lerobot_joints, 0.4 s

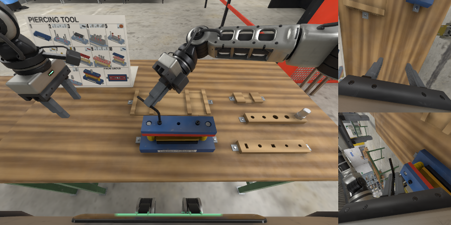R joints 93 25 -100 89 -28 66 4, 352 53 1028, -56 64 -52, 34 -39 -85, 5. L joints 115 71 -108 122 -81 90 -40, 358 290 1013, 0 0 -100, -100 0 0, 62. Torso joints 420. Base. Head 0 52. Camera 115 0 1286, 62 0 -79, 0 -100 0
{"right_j1.pos": 92.6, "right_j2.pos": 24.6, "right_j3.pos": -100.5, "right_j4.pos": 89.4, "right_j5.pos": -27.8, "right_j6.pos": 65.5, "right_j7.pos": 3.9, "right_grip.pos": 5, "left_j1.pos": 114.8, "left_j2.pos": 70.9, "left_j3.pos": -108.2, "left_j4.pos": 121.9, "left_j5.pos": -80.5, "left_j6.pos": 90.3, "left_j7.pos": -40.2, "left_grip.pos": 56, "t1.pos": 420.0, "forward.pos": 0.0, "left.pos": 0.0, "turn_left.pos": 0.0, "pan.pos": 0.1, "tilt.pos": 52.0}

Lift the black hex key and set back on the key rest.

{"right_j1.pos": 95.6, "right_j2.pos": 28.5, "right_j3.pos": -100.2, "right_j4.pos": 88.1, "right_j5.pos": -25.8, "right_j6.pos": 75.9, "right_j7.pos": -1.2, "right_grip.pos": 0, "left_j1.pos": 115.0, "left_j2.pos": 70.9, "left_j3.pos": -108.0, "left_j4.pos": 121.9, "left_j5.pos": -80.3, "left_j6.pos": 90.6, "left_j7.pos": -40.1, "left_grip.pos": 56, "t1.pos": 418.2, "forward.pos": 0.0, "left.pos": 0.0, "turn_left.pos": 0.0, "pan.pos": 0.1, "tilt.pos": 52.0}
